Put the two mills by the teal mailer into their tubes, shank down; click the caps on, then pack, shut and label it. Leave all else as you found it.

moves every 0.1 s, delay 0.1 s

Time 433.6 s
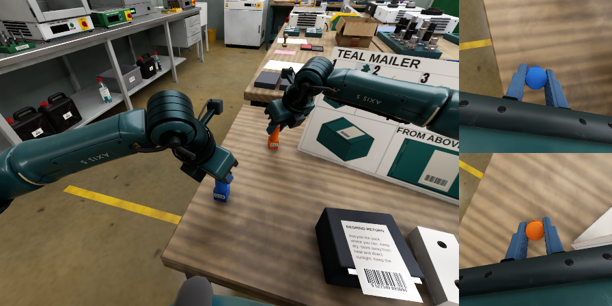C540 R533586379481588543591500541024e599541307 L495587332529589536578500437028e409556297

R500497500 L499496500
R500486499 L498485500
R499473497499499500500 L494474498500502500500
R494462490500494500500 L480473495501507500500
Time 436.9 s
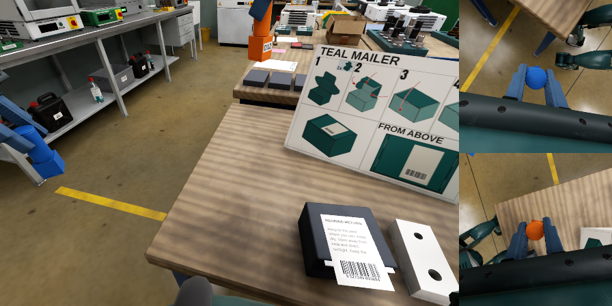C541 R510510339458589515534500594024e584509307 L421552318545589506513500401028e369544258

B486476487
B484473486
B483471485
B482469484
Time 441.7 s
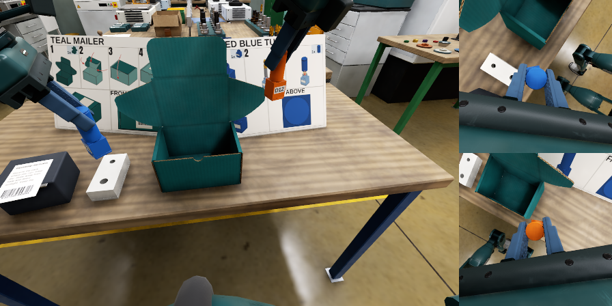C541 R520530344468589532570500571024e597517302 L440549330538589523553500415028e376541270

R516530507500519500500 L528498516500482500500
R516529507500519500500 L528498516500481500500
R516529507500519500500 L527499517500481500500
R516529506501519500500 L527500517500481499500
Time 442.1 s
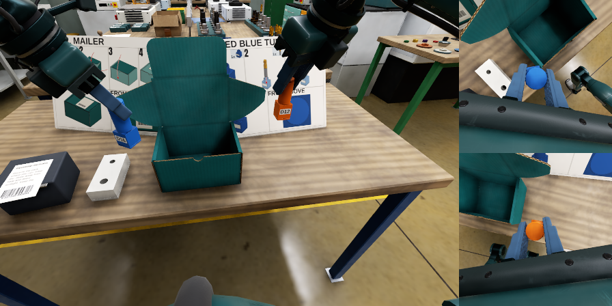C541 R527542348478589539587500548024e603522300 L451548337530589533574500432028e383539279

R516529506501518499500 L528501516500481499500
R514524505500515500500 L528502515500481500500
R511519504500512500500e504503497 L527502516500482500500
R507510502500507500500 L526506516500482500500
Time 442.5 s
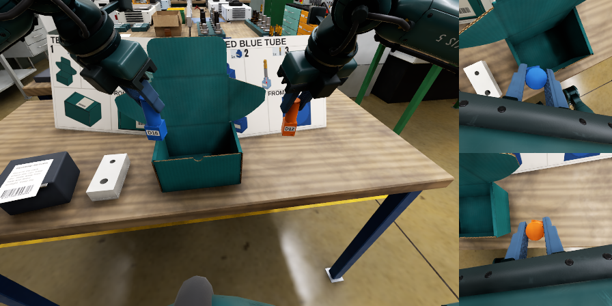C541 R533553350488589544597500526024e606526299 L463549344520589540589500455028e393535288

R502503501 L525510514500483500500
L519514510501487500500
R500500500500500500500 L511515506501492500500
R499499499 L504510502
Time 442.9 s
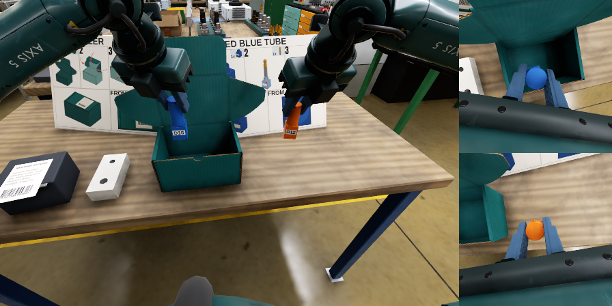C541 R534555351490589544598500522024e606526298 L472554349511589544597501475028e404534295

L501503500
hold
hold
L499505503
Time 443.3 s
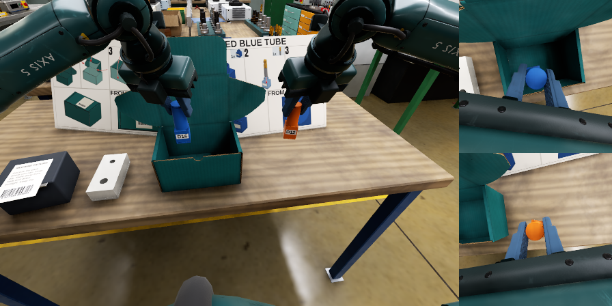C541 R534555350490589544598500522024e606526298 L473556349510589544597500476028e405535295

L499512507
L498522509
L499530509
L499538506
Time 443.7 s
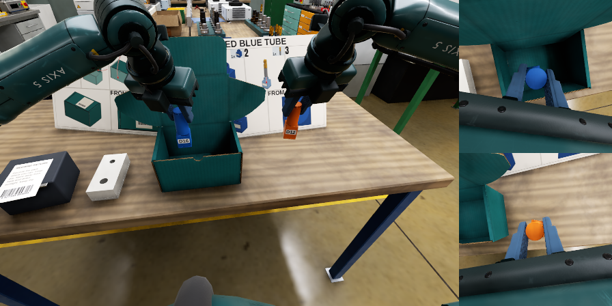C541 R534555350490589544598500522024e606526298 L472563352510589544597501476028e404537295

L499542503
L500540500500500499500
L500534500
L500524500
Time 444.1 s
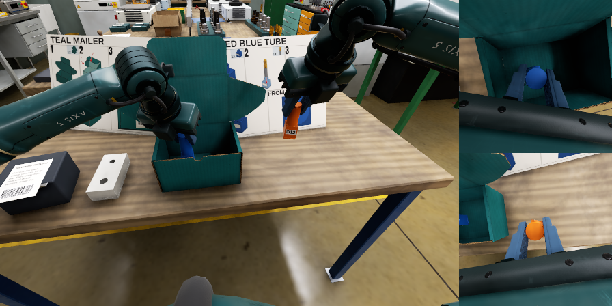C541 R534555350490589544598500522024e606526298 L472580353511589544597500476028e403546294

L500517499500500500517
L500508499
hold
L500500500
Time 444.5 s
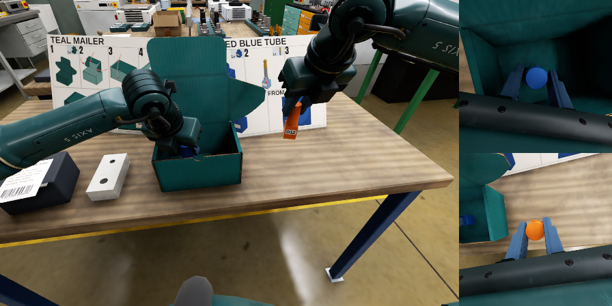C541 R534555350490589544598500522024e606526298 L472586353511589544597500476041e402551293

hold
hold
R493496500500499500500 L500491499
R485492500500497500500 L500481497
R472488500500495500500 L500467495
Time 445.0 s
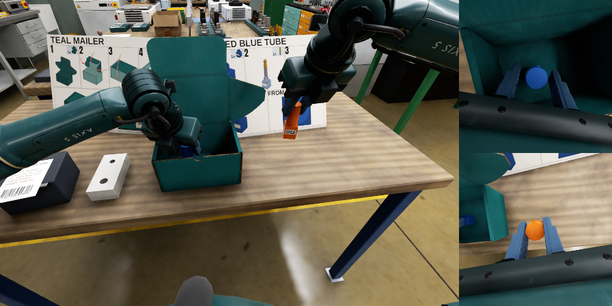C541 R533555350490589544597500522024e605525299 L472585353511589544597500476045e402550293

R462486500500493500500 L498458494500502500500
R454488500500491500500 L492458493499508501500
R449492500501490500500 L485465493499514502500
R447498500501489500500 L481471493499518502500
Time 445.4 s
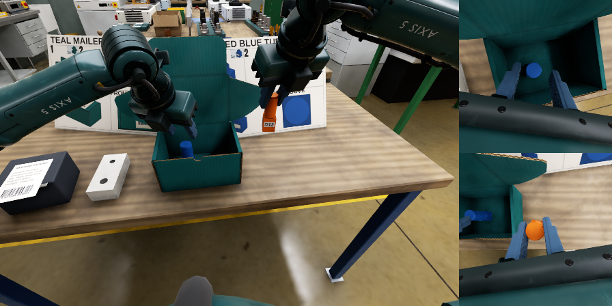C541 R518550351486589543595500532024e595522306 L471569351513589543596500471045e401543294

R448504499500489500500 L480475493499519501500
R453509499500490501500e465498513 L481477494498519501500
R457513500500491501500 L480478496498519502497
R468512500501494500500 L479479498499519502500
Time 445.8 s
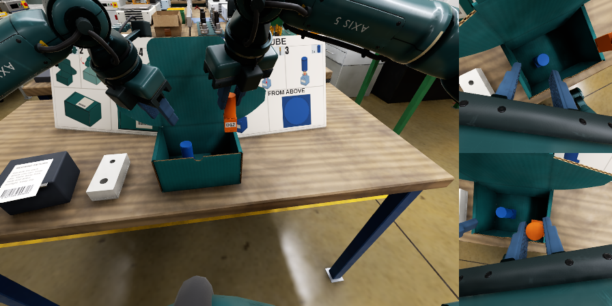C541 R497551350479589540589500546024e579520313 L463558348522590537585501447045e395539289

R479510500500496500500 L479481500499518502500
R489505500 L479481503499519502500
L479482507499519502500
L477485510498519502500
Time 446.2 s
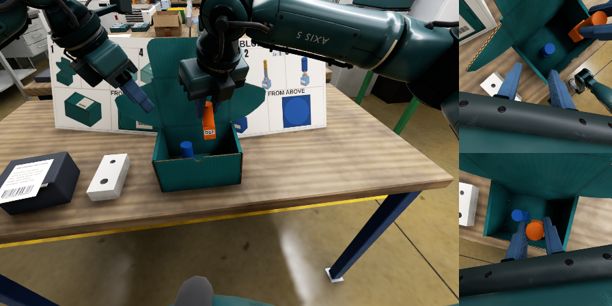C541 R487555351477589539586500552024e571522316 L454550348528592528568502426042e392536287

L477487513498519501500
L477488516499519501500
L476490519499519502500
L476490520499519502500
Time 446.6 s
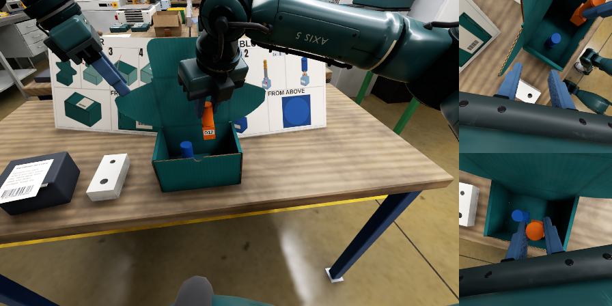C541 R487555351477589539586500552024e571522316 L444544354533593517545501411042e395532289

L476491520499518502500e520476508
L479492517500516502500
L484493514500512501500
L492497508500507501500
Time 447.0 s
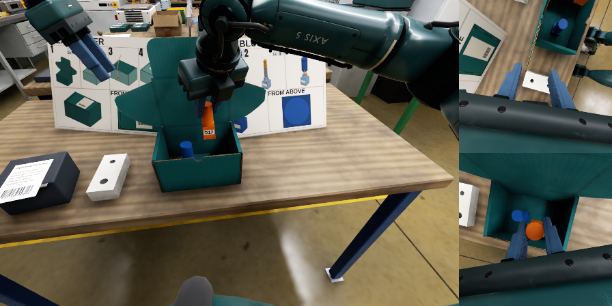C541 R487555351477589539586500552024e571522315 L434540361534594507521500402042e403523292

L497499503
hold
hold
R500505502
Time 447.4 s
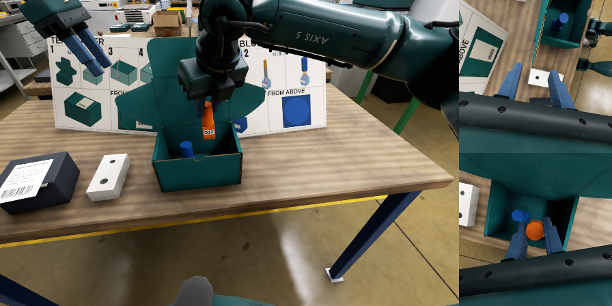C541 R487555351477589539586500552024e571522316 L432539363534594505514500401042e407521294

R499513505
R499523507
R499531507
R500539504
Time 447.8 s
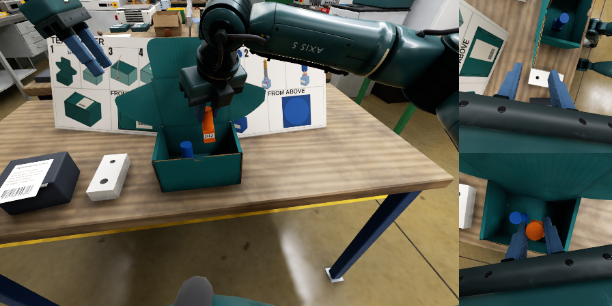C541 R486560353477589539586500552024e571524316 L432539363534594505514500401042e407521294

R500543501501499500500
R500540499
R500534499
R500525500
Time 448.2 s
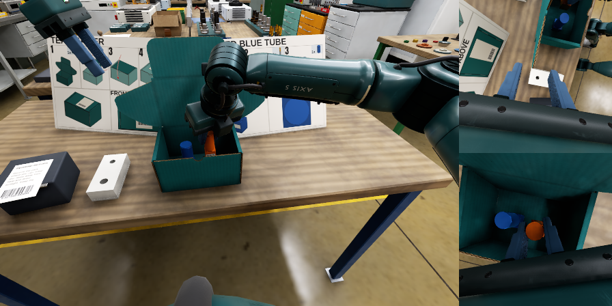C541 R486577354476589539585500552024e572533317 L432539363534594505515500401042e407521294

R500517500500500500517
R500509500
hold
hold
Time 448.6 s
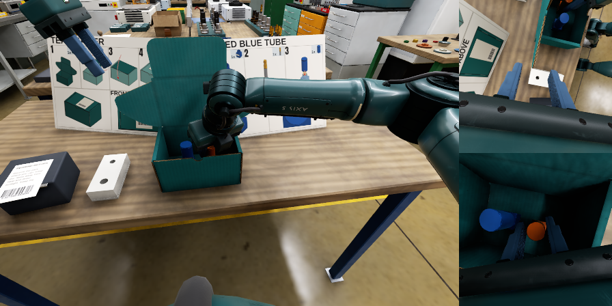C541 R486585354476589539585500552036e572537317 L432539363534594505515500401042e407521294

hold
hold
R500491499 L502506500
R501480497 L505512501500501500500
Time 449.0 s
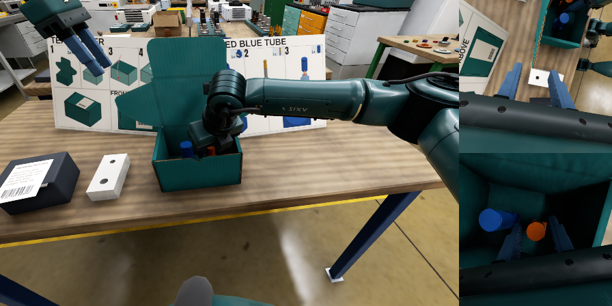C541 R486585354476589539585500552041e572537317 L432539363534594505515500401042e407521294

R502465495e502481498 L506516501
R504458493499498500500e505475496 L506514501500501500500
R510460490499491499500e513480494 L503508500
R518469487499485498500
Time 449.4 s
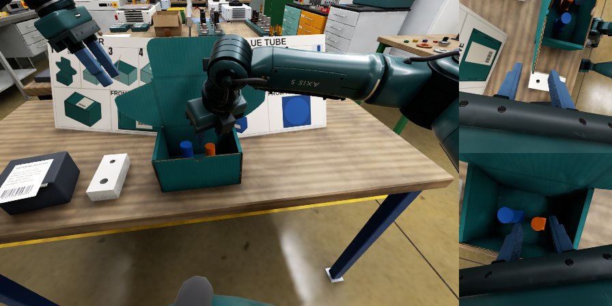C541 R487570351475589538584500554041e574530317 L435545364534594505513500401042e406524294

R523476489499482498500
R523480492498481498500
R522482498498480498500
R522482504498481498500
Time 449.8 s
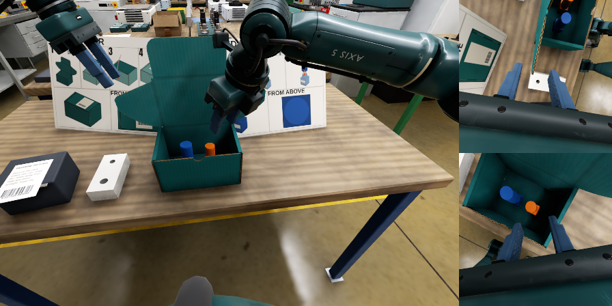C541 R497560347469590530567499575041e583527313 L434545364534594505513500401042e405525294

R522482509499481498500
R521481512499481498500
R520481514499480498500
R520481515499480498500
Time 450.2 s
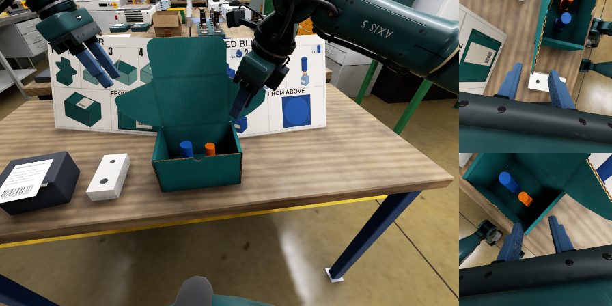C541 R506552351465592519544498590041e589527310 L434545364534594505513500401042e405525294

R520482517499481498500
R520481519499481498500
R519481525499481498500 L500501500
R518482529499481498500
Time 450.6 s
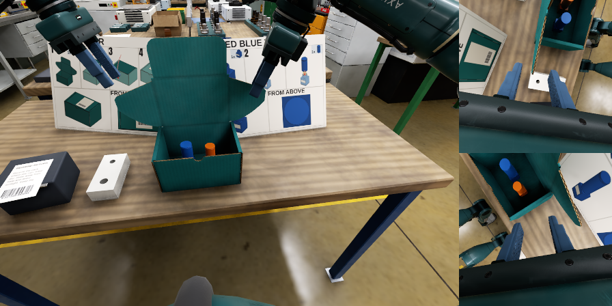C541 R514544358463593507516499599041e588525311 L434545364534594505513500401042e405525294

R516486532499482498500
R513489534499484498500
R507499526500488498500
R500511514501493498500
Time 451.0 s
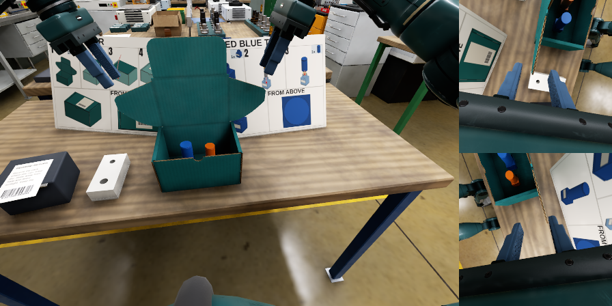C541 R521539372465593496492501600041e575520314 L434545364534594505513500401042e405525294

R498514506501497499500
hold
hold
R499500500
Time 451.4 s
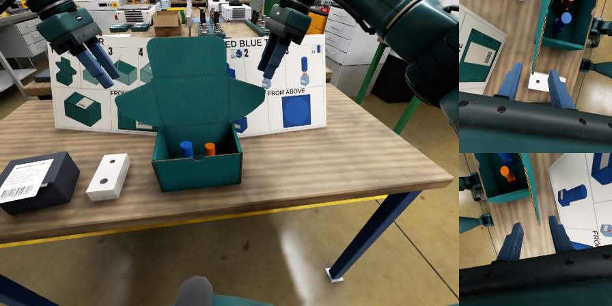C541 R520543374466594496487500599041e571521315 L434545364534594505513500401042e405525294

R500500500500500500493 L500500500500500500490
R498505500 L501503500
R495511501500500500491 L503509501500499500488
R492519501 L505516501500498500500
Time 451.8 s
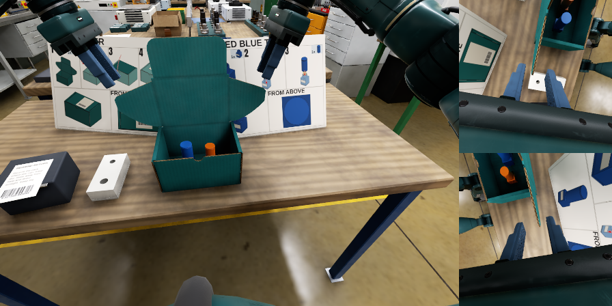C541 R519544374466594496487500599029e571521316 L435546364534594505513500401028e405525294

R489526500500500500496 L507522501500498500497
R490527499 L507522501
R492522499 L507518502
R495513500 L504511501
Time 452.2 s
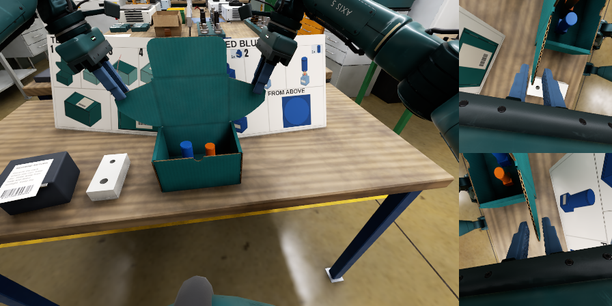C541 R515554374466594495487500599021e572527316 L438555364533594505515500401023e403530294

R498506500 L502505500
hold
R500499500500500500478 L500499500500500500478
hold
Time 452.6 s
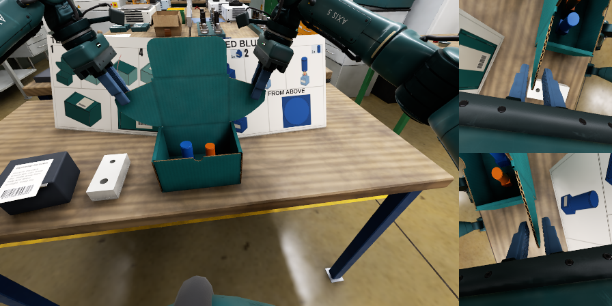C541 R515556374466594496487500599021e572528317 L438557364533594505515500401023e403532294

hold
R500500500
hold
hold
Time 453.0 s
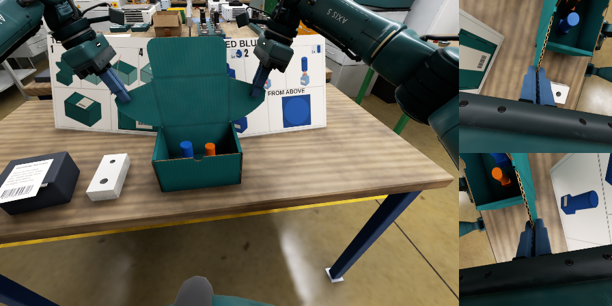C541 R515556374466594495487500599002e572528317 L438557364533594505515500401002e403532294

R500500498500503500500 L500500498500497500500
R500500496500506500500 L501500496500493500500
R500500494500510500500 L501500494500490500500
R500500493500513500500 L502500493500487500500
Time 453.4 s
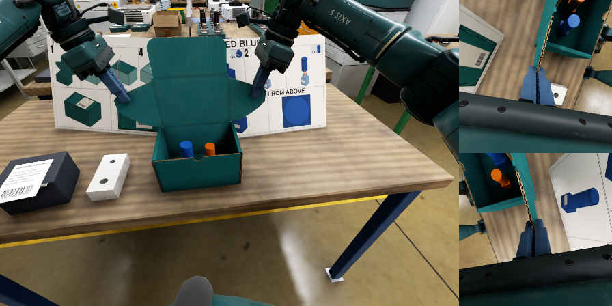C541 R515556373466594498493500600002e574529316 L439557363533594507522500402002e401532293

R500500491500516500500 L503500491500484500500
R499500490500518500500 L504500490500481500500
R498500489500519500500 L505500490500480500500
R497500489500520500500 L505500491499480500500
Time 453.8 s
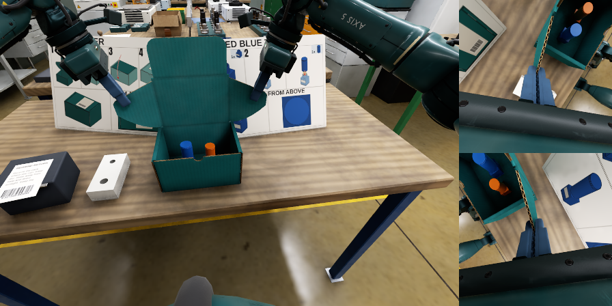C541 R515556369466594506517499599002e581529314 L440557360530594516545501411002e395534289

R497500489499519500500 L506500491499481500500
R496500489499519500500 L506500491499481500500
R495500490500519499500e506493496 L507500492499480500500
R494500490500520499500 L508500493499480500500
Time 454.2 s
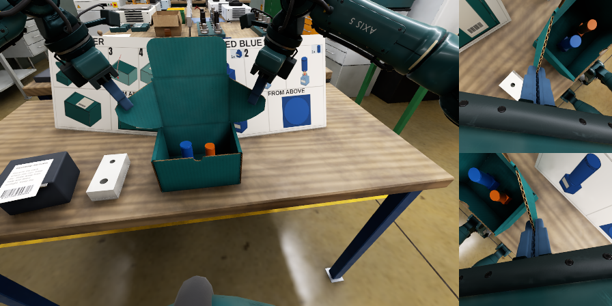C541 R513556365469594515544500590002e586529312 L442557356525594524568500426002e391535286

R494500491500519499500 L508500493499481500500
R493500491500519500500 L509501493499481500500
R492500492500519500500 L509501494499480500500
R492500492500519499500 L510501495499480500500
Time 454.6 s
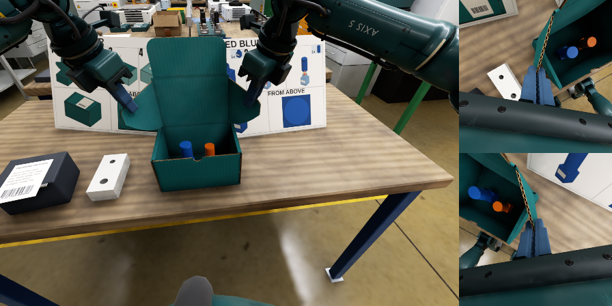C541 R511556361474594523568500573002e587526311 L446557353518594530586500448002e390534285

R491500493500519499500 L510501496499481500500
R491500493500519499500 L510501496499481500500
R490501494501518500500 L510502497500481500500
R490501494503518500500 L510502497501481500500
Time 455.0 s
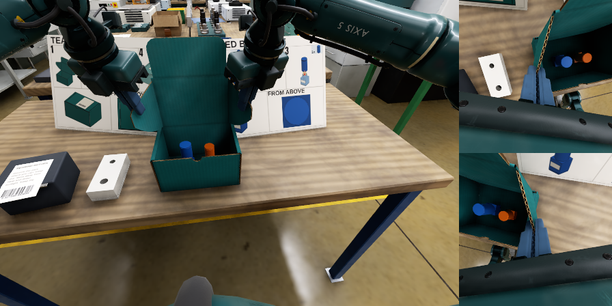C541 R507556358482594529586500551002e584524312 L450557351509594534597500475002e392532287

R490502493504518500500 L511503496503481500500
R490503493506518501500 L511505496504481500500
R490505493507517502500 L510506496506483500500
R491505493509515502500 L509507496508485500500
